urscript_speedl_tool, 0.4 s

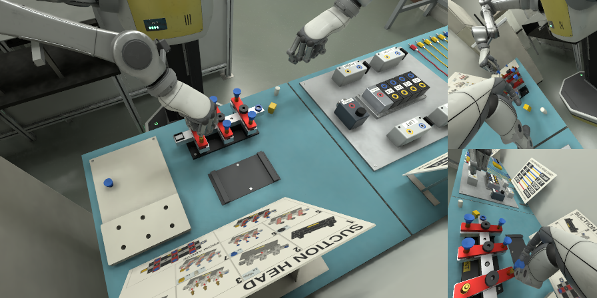R -59 507 362, 0 100 0, 94 1 -35, 7, tips 16 35 133, 17 67 135, 7 49 68, -11 47 60. L 233 491 596, 0 100 0, 90 0 43, 28, tips 15 -20 122, 16 -82 123, 7 -47 80, -11 -43 71. Base. Camera 642, 0 86 51, 100 0 0

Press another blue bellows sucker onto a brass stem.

speedl(in_tool([0.003, -0.006, 0.013, 0.00, 0.03, 0.00]), a=5) # right
rq_move(255) # right
set_thumb([0.000, 0.000, 0.000]) # right
set_index([0.000, 0.000, 0.000]) # right
set_middle([0.000, 0.000, 0.000]) # right
set_ring([0.000, 0.000, 0.000]) # right
speedl(in_tool([0.000, 0.000, 0.000, 0.00, 0.00, 0.00]), a=5) # left
rq_move(186) # left
set_thumb([0.000, 0.000, 0.000]) # left
set_index([0.000, 0.000, 0.000]) # left
set_middle([0.000, 0.000, 0.000]) # left
set_ring([0.000, 0.000, 0.000]) # left
set_base([0.000, 0.000, 0.000])
